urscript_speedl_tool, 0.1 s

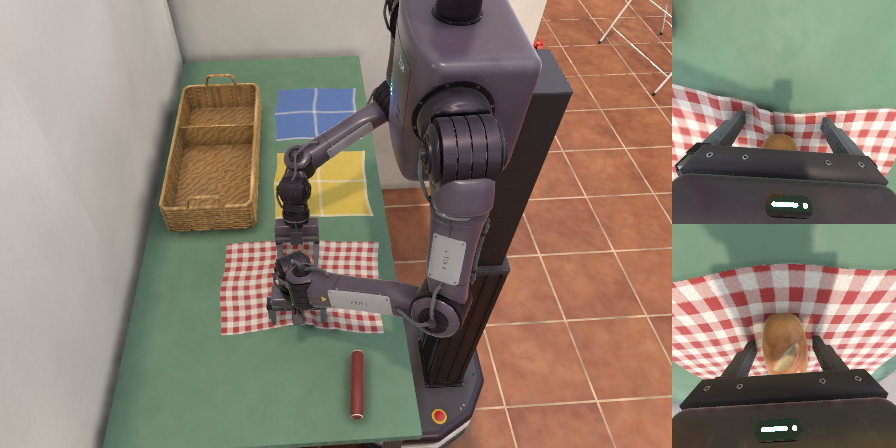R -99 1128 817, 2 92 -39, 100 0 4, 80. L -93 1135 653, 0 100 0, -100 0 -4, 110. Base. Camera 1149, 0 76 64, 100 0 0

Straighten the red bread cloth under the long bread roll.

speedl(in_tool([-0.002, 0.003, -0.027, 0.00, 0.00, 0.00]), a=5) # right
rq_move(69) # right
speedl(in_tool([0.006, 0.004, -0.019, 0.00, 0.00, 0.00]), a=5) # left
rq_move(0) # left
set_base([0.000, 0.000, 0.00])
